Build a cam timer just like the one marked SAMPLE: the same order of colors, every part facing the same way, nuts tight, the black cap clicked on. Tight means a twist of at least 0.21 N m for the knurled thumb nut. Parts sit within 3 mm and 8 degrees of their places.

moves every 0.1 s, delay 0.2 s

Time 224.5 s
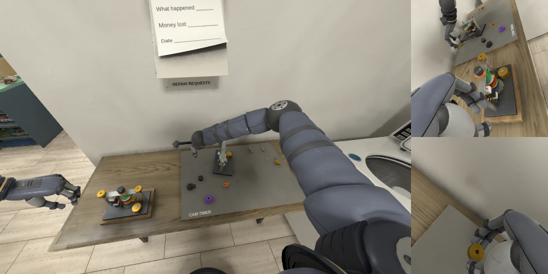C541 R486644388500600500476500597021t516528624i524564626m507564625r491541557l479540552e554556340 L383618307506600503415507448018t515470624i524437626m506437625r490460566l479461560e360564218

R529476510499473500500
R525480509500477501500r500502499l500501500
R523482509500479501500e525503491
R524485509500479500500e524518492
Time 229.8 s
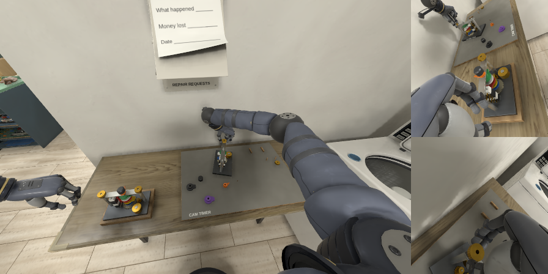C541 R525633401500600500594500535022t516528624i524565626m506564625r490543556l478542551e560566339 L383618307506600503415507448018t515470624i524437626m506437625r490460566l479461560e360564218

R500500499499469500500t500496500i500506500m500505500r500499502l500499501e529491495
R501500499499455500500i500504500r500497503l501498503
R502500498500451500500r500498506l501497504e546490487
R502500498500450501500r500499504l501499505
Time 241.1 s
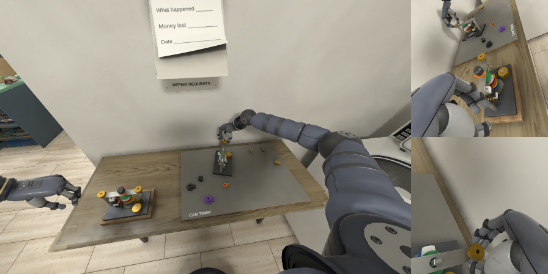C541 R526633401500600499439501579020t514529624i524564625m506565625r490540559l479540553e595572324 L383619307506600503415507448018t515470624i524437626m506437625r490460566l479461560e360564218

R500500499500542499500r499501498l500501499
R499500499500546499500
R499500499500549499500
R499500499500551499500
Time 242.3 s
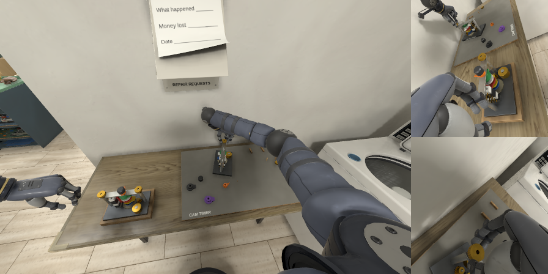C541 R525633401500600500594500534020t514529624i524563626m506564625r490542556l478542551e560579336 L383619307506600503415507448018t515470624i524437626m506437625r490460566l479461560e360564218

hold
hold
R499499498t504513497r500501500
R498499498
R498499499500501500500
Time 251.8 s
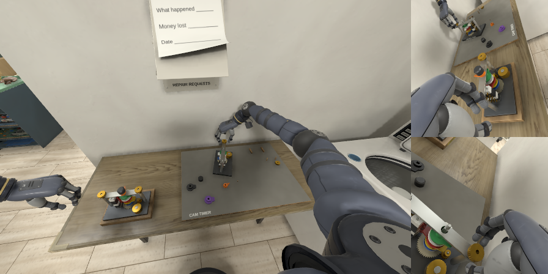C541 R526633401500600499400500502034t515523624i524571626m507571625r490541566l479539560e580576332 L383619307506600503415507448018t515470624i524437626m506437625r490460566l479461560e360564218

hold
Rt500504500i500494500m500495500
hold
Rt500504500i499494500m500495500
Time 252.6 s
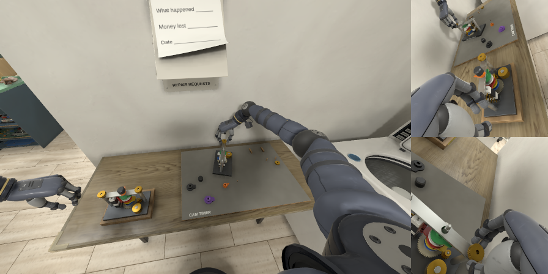C541 R526633401500600500400500503024t515527624i524565626m507566626r490541566l479539560e579576332 L383619307506600503415507448018t515470624i524437626m506437625r490460566l479461560e360564218

Rt501511497i499492498m499494498r500500497l501500497
R501500500500506500500t501514497i499491498m499493498
R501500500501523500500t501513497r500500497l501500497
R501501500501538500500m500493498r500500497
R502501500500540500500l500500498
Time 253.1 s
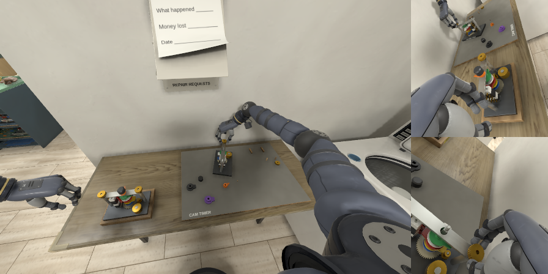C541 R526633401501600500401501511021t515528624i524564626m506565625r490541563l479539557e581576331 L383619307506600503415507448018t515470624i524437626m506437625r490460566l479461560e360564218

R501501500500537501500r499500497l500500498e521489490
R501501500500535500500i498491497l500501498
R501501499500534500500r500501497l500501498
R501501499500535500500
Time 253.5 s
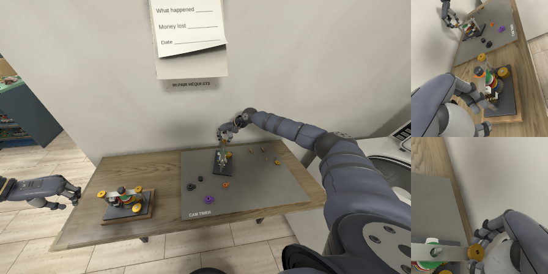C541 R525633401500600500423500564020t514529624i525564626m506565625r490540559l479540554e593573326 L383619307506600503415507448018t515470624i524437626m506437625r490460566l479461560e360564218

R501501499500537500500t503512497i498492498r500501498l500501498
R500501499500540500500
R500501499499543500500
R500501499499547499500t504511497r500501499l500501499
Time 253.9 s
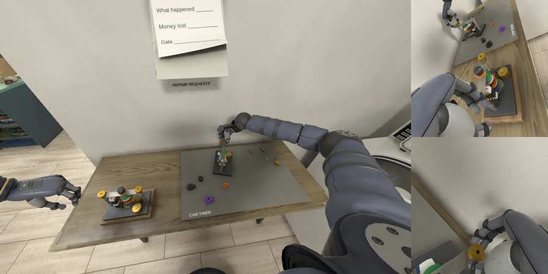C541 R525633401500600500468500595020t514529624i524564626m506565625r490541557l478541552e594572325 L383619307506600503415507448018t515470624i524437626m506437625r490460566l479461560e360564218

R500501499499550499500
R499501500499552499500
R499501500499552499500t502511497m500494498r499501500e453508517
R499501499500552499500t502512497
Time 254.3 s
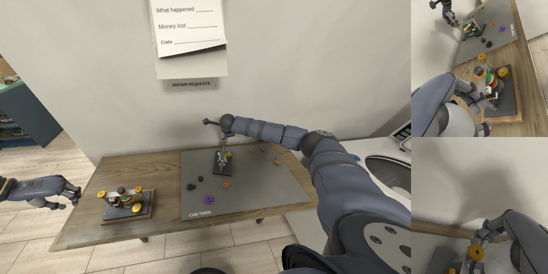C541 R525633401499600500539500592021t516528624i524564626m506564625r490542556l478542551e584575330 L383619307506600503415507448018t515470624i524437626m506437625r490460566l479461560e360564218

R499501499499551499500i499493498
R499501499499536499500
R499501498499515499500
hold
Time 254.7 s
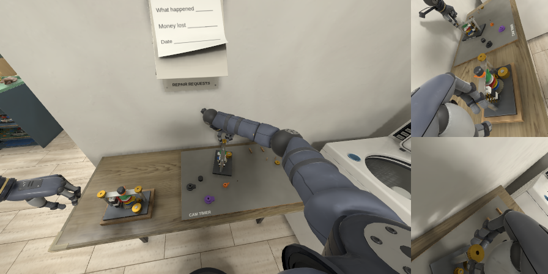C541 R525633401500600501592500540021t515528624i524563626m506564625r489543556l478542551e564579336 L383618307506600503415507448018t515470624i524437626m506437625r490460566l479461560e360564218

R499500499
Rt502511497i498494498m500495498
R499501499499499500500t501505499i499497499m500498499
R499500499500498501500t500499500i501500500m500501500e503496501
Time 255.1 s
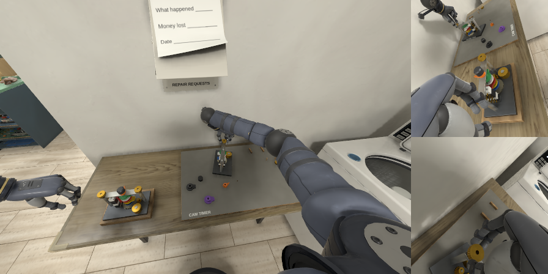C541 R525633401500600500594500534021t515528624i524563626m506564625r489543556l478542551e559579337 L383618307506600503415507448018t515470624i524437626m506437625r490460566l479461560e360564218

R499500499500497501500t500498500i500501500m500501500
R500501499500495500500t500496500i500502500m500502500
R500501500500482500500t500496500i499503500m500503500
R500500500500463500500t500496500i499507499m500505499r500499502l500499501
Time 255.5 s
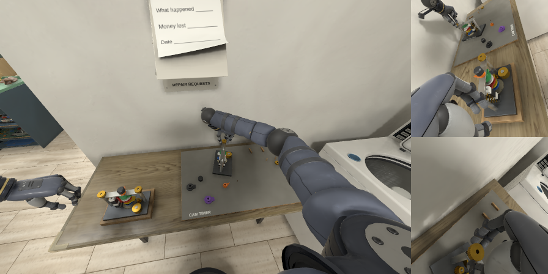C541 R525633401500600500593500538025t515527624i525566626m506567626r489543556l478542551e560578337 L383619307506600503415507448018t515470624i524437626m506437625r490460566l479461560e360564218

R501499499500453500500r500500504l501497503
R502500499500450500500i500503499m500502500r501497505l501498505e545493487
R502500499500450500500r500498506
R501499500500450501500i500499500r500500504l500500502
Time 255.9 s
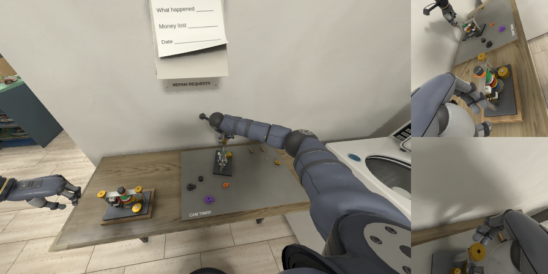C541 R525633401500600500558500582034t515522624i524572625m506572625r490542559l478540553e574577334 L383619307506600503415507448018t515470624i524437626m506437625r490460566l479461560e360564218

R501499500500450501500r500501503l500500502e534490484
R501499500500451501500r500500502
R501499501500456501500l500500502e516489492
R502499502500463501500r500499501
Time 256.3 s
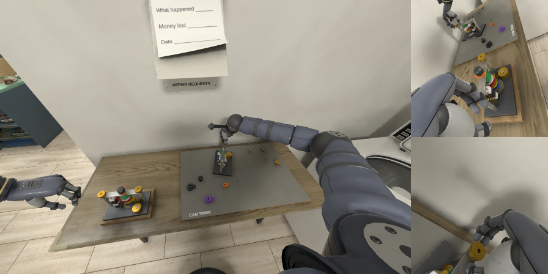C541 R525633400501600499485501599034t515522624i524572625m506572625r490541564l478540557e590574327 L383619307506600503415507448018t515470624i524437626m506437625r490460566l479461560e360564218

R501498502500466501500l501500502
R501499502501467501500r500500501
R501499501501467501500
R501499500500466500500
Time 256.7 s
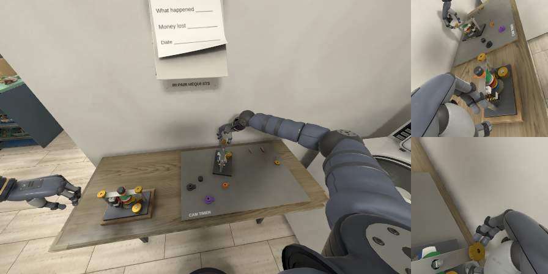C541 R525633401501600499433501574034t515522624i524571625m506572625r490540566l479540559e594571325 L383619307506600503415507448018t515470624i524437626m506437625r490460566l479461560e360564218

R500500501500463500500
R500500501500458500500
R499500500500464501500
R499500500500481501500
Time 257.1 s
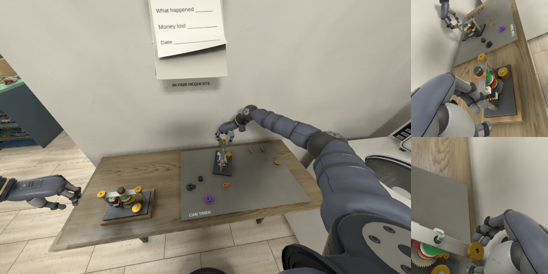C541 R526633401501600500404501529034t515522624i524571625m506572625r490540566l479540559e588575328 L383619307506600503415507448018t515470624i524437626m506437625r490460566l479461560e360564218

hold
hold
hold
hold
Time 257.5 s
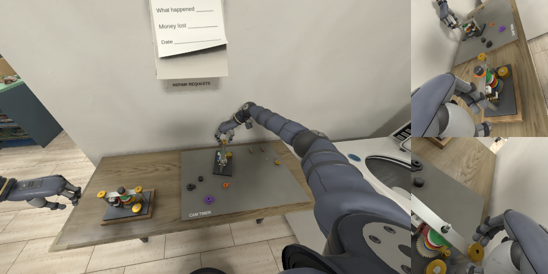C541 R526633401500600500400500504034t515522624i524571625m506572625r490540566l479540559e580576332 L383619307506600503415507448018t515470624i524437626m506437625r490460566l479461560e360564218

Rt500504500i500493500m500495500
Ri500491500
Rt500504500i500496500m500495500
Rt500503500i500501500m500495500
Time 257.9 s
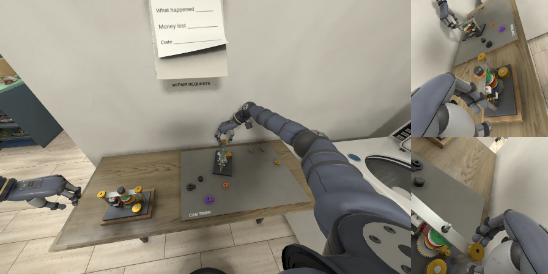C541 R526633401500600500400500504029t515524624i524568625m506569625r490540566l479540559e580576331 L383619307506600503415507448018t515470624i524437626m506437625r490460566l479461560e360564218

Rt500503500m500496500
Rt500504500m500500499
Rt500501500i499499500m500498499
Rt501506498i499496499m500495498r500500498l500500499
Rt501511497i499493498m500491497r500500497l500500497
Rt501513496i499493498r500500497
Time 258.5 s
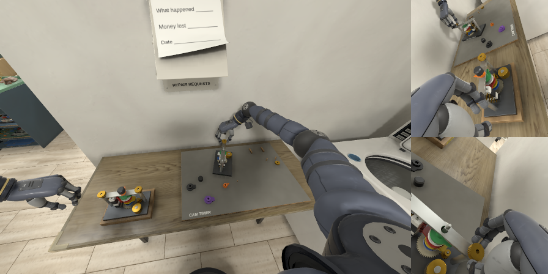C541 R526633401500600500400500504024t515528624i524567625m506566625r490540566l479540559e580576332 L383619307506600503415507448018t515470624i524437626m506437625r490460566l479461560e360564218

R500500500500509499500t501508498i500496499m500494498r500500497l501500498
R501499500500527499500r500500497l501501498
R501499499500539500500r500500497l501501498
R501499498500539500500t501509498r500500497l500500498
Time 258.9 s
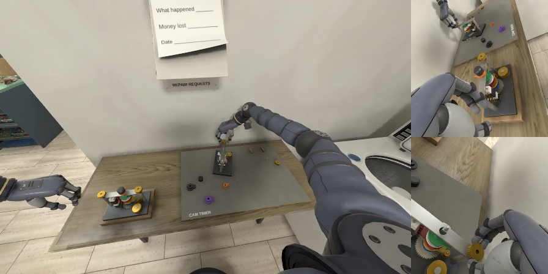C541 R526633401501600500401501515022t515528624i524565625m507565625r490540562l479540556e582576331 L383619307506600503415507448018t515470624i524437626m506437625r490460566l479461560e360564218

R500499499500536500500t501510498i499495499m499493498r500501497l500500498
R500500499500534500500t502511497m499491497l500500498
R500500499500535500500t502512497i499494499r500501498l500501498
R500500499500535500500r500501498
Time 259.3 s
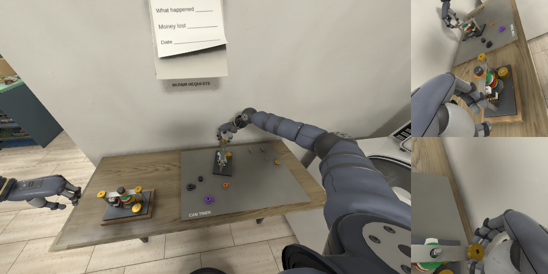C541 R526633401501600499425502567021t514529624i524565625m506565625r490541559l479540553e593574325 L383619307506600503415507448018t515470624i524437626m506437625r490460566l479461560e360564218

R500500499500536500500l500501499
R499500499500540500500r499501499l500501499
R499500499500544499500
R499500499500548499500e474505514
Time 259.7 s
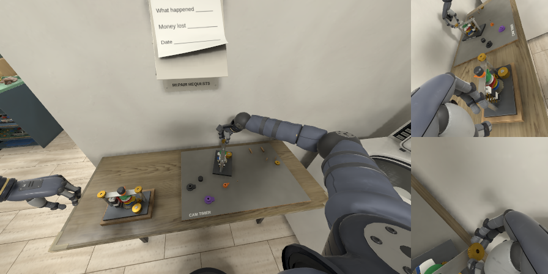C541 R525633401500600499471501596021t514529624i524565625m506565625r490542557l478542552e594572325 L383619307506600503415507448018t515470624i524437626m506437625r490460566l479461560e360564218

R499500500500551499500
R499500500500552499500
R499500500499552499500
R499500500499552499500e450505514
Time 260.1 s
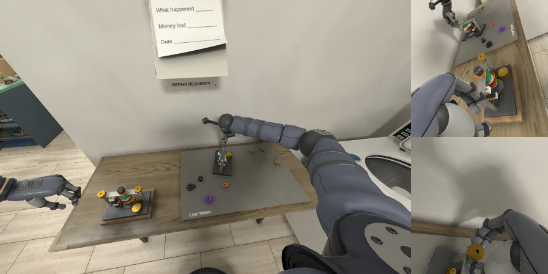C541 R525633401499600500544501590021t514529624i524565625m506564625r490542556l478542551e583575331 L383618307506600503415507448018t515470624i524437626m506437625r490460566l479461560e360564218

R499500500499549499500
R499499500499532499500
hold
hold
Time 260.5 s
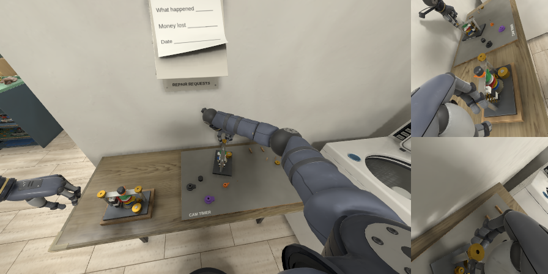C541 R525633401499600500593501538020t514529624i524564625m506565625r490542556l478542551e563578336 L383618307506600503415507448018t515470624i524437626m506437625r490460566l479461560e360564218

R500500499500499500500t503510498i499496499m500494498
R500500499500497500500t501504499i500499499m500498499
R499500499500496500500t500499500i500501500m500501500
R499500500500493500500t500498500i500502500m500502500
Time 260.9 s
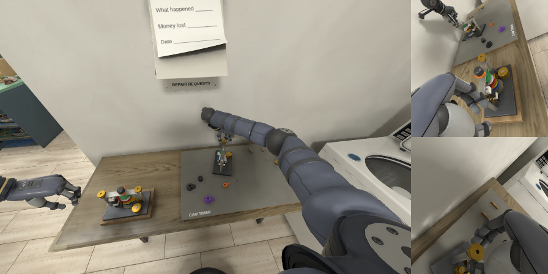C541 R525633401499600500594501535021t514529624i524565625m506565625r490542556l478542551e560578337 L383618307506600503415507448018t515470624i524437626m506437625r490460566l479461560e360564218

R500500500499477500500t500497500i500503500m500503500
R501500499499459500500t500496500i500503500m500503500e540494492
R502500499500451500500t500496500i500504500m500504499r500498503l500500502
R502499499500450501500t501497500i499503500r500498506l501498505
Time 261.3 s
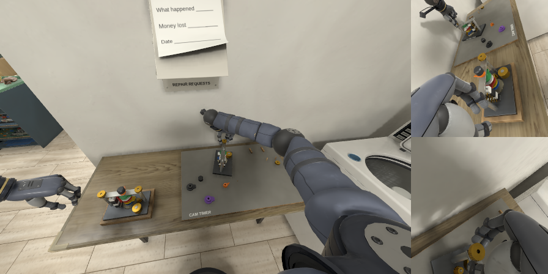C541 R525633401499600499581501559027t514526624i524568625m506568626r490542556l478542551e565578336 L383619307506600503415507448018t515470624i524437626m506437625r490460566l479461560e360564218

R501500499500450501500r500500505l501497504e541491485
R500500499500450501500r500500503l501498504
R500499500500450501500r500500502l500500503
R501499500500452501500r500500502e522490489
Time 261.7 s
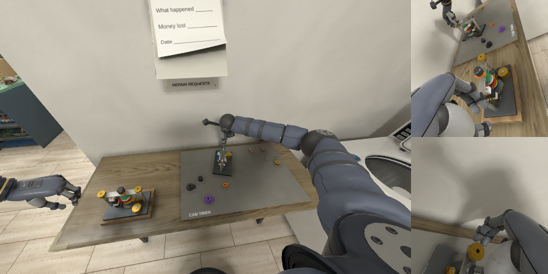C541 R525633401500600499517501598034t515523624i524571625m506572625r490541562l479540556e584575330 L383618307506600503415507448018t515470624i524437626m506437625r490460566l479461560e360564218

R502499501500458501500r500500502l500500502
R502499502501464501500r500500502
R501499502501466501500r500500502
R501500501500466501500
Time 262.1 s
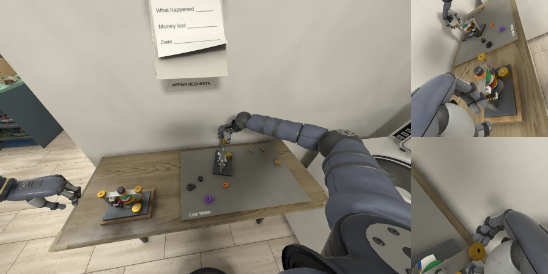C541 R525633400501600499451502587034t515522624i524571625m506572625r490540564l478540559e594571325 L383618307506600503415507448018t515470624i524437626m506437625r490460566l479461560e360564218

R500500501500466501500
R500500501500465500500
R500500501500460500500
R500500501500457500500
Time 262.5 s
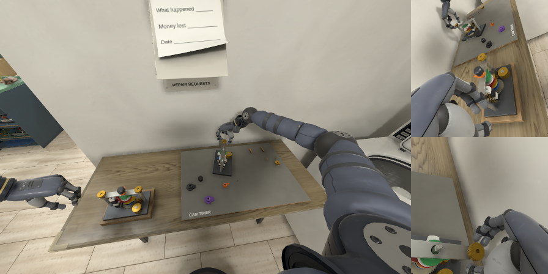C541 R526633401501600499414501551034t515522624i524571625m506572625r490540566l478539559e592573326 L383619307506600503415507448018t515470624i524437626m506437625r490460566l479461560e360564218

R499500500500470500500
R499499499500488500500
R501499499
hold
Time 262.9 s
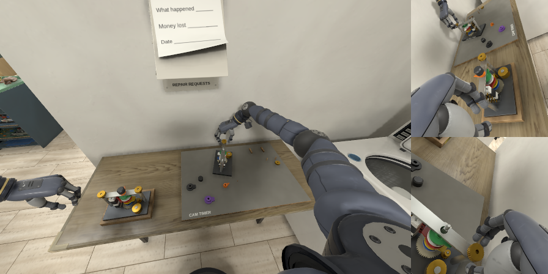C541 R526633401501600499400501504034t515522624i524571625m506572625r490540566l478539559e580576331 L383619307506600503415507448018t515470624i524437626m506437625r490460566l479461560e360564218

hold
hold
Rt500504500i500495500m501494500
Rm501491500
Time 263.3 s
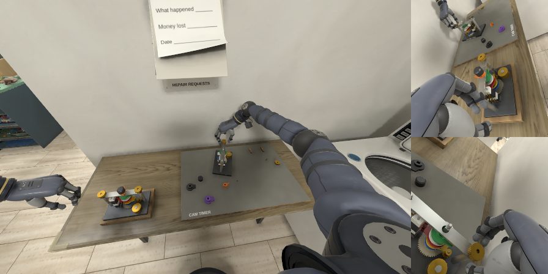C541 R526633401501600500400501503034t515522624i524571625m506572625r490540566l478539559e579576332 L383618307506600503415507448018t515470624i524437626m506437625r490460566l479461560e360564218

Rt500504500i500495500m500496500
Rt500503500i500495500m500501500
Rt500503500
Rt500504500i500500499
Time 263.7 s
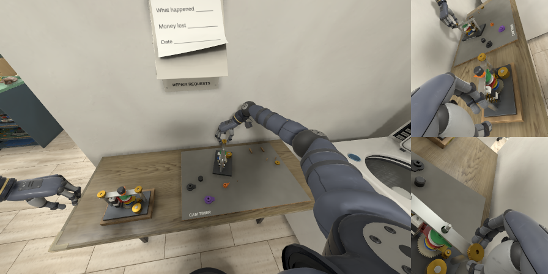C541 R526633401501600500400501503025t515527624i524566626m506567625r490540566l478539559e579576332 L383619307506600503415507448018t515470624i524437626m506437625r490460566l479461560e360564218

Rt500503499i500497499m500498499
Rt501508498i499494499m499495499r500500497l501500498
Rt501510497i499492498m499494498
Rt501507498i499494498m500496499r500500497l501500497
R500500500500507500500r500500497
R501501500501525500500l501500498
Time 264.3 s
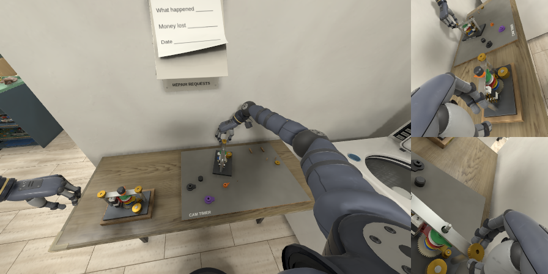C541 R526633401501600500400501503022t515529624i524565625m506566625r490540563l479540557e579576332 L383619307506600503415507448018t515470624i524437626m506437625r490460566l479461560e360564218

R501501500501538500500t501508498i499495499r500500497l500500498
R501500499501539501500e529491486
R501500499500537501500t501510498i499494499m500496499r500501497l500500498
R500501500500535501500t502511497i499493498m500495498l500501498
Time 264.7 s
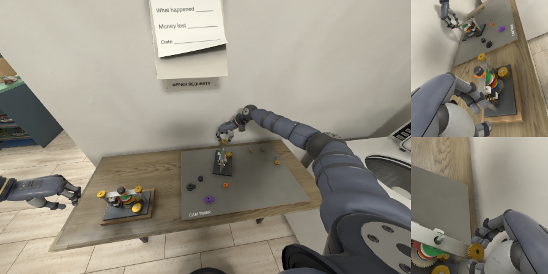C541 R526633401501600500409501543022t514529624i524565625m506566625r490540560l479540554e588576328 L383619307506600503415507448018t515470624i524437626m506437625r490460566l479461560e360564219

R500501500500535500500m500494498r500501498l500501498
R500501499500535500500t503511497r500501498
R500501499500536500500i498493498l500501499
R500501500499540500500r500501499l500501499
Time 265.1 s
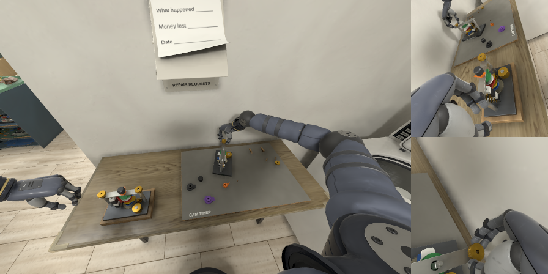C541 R526633401500600500444500583021t514529623i524564625m507566625r490541557l478541552e595572325 L383619307506600503415507448018t515470624i524437626m506437625r490460566l479461560e360564218

R499501500499544500500
R499501500500548499500
R499501500500550499500
R499501500500552499500e459506517
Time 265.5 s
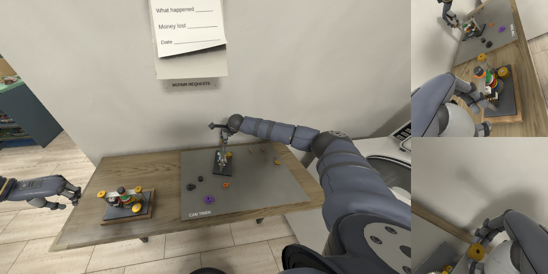C541 R525633401500600500504500600021t514529623i524565625m507566625r490542556l478542551e590574327 L383619307506600503415507448018t515470624i524437626m506437625r490460566l479461560e360564218

R499500500499552500500
R499500500499552500500
R499501500499551499500
R499500499499534499500
